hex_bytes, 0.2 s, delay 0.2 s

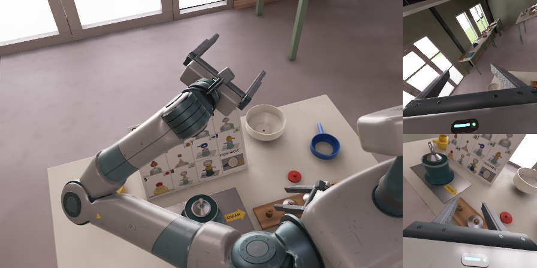R 268 1226 709, -65 63 42, 54 0 84, 74. L 74 610 728, 43 21 88, 78 41 -47, 128. Camera 2130, -1 77 63, 100 2 0

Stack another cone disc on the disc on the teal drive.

7C18367E28008008006B5803803803800800800000
